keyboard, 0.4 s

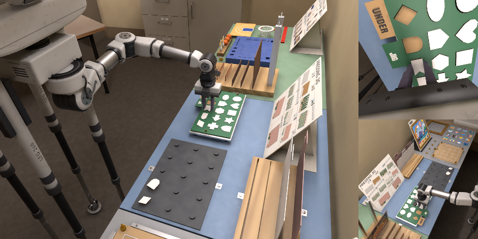R 78 745 1005, 0 100 0, 93 0 -36, 27. Base. Camera 786, -5 63 78, 100 8 0

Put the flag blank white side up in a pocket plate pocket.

> f1 z15
